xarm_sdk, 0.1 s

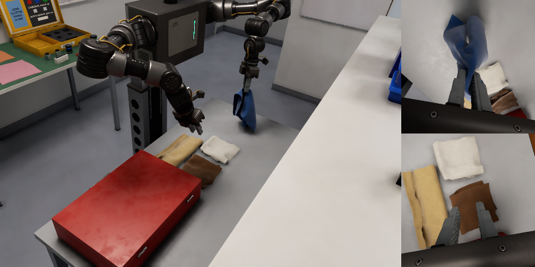R 459 -305 211, 15 41 -90, 99 2 17, 27. L 452 93 237, 4 -13 -99, 78 -62 11, 11. Base. Camera 1027 -1113 941, -45 66 -60, 80 60 7
right.set_servo_cartesian([459.4, -304.8, 210.9, 169.5, -23.7, 95.2])
right.set_gripper_position(206)
left.set_servo_cartesian([451.6, 92.7, 236.5, 173.4, 4.6, 51.2])
left.set_gripper_position(83)
base.move(0.0, 0.0, 0.0)

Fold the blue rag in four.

right.set_servo_cartesian([459.4, -305.0, 210.8, 169.4, -23.7, 95.2])
left.set_servo_cartesian([448.8, 92.6, 237.4, 173.5, 5.3, 56.2])
left.set_gripper_position(41)
base.move(0.1, 0.0, 0.0)
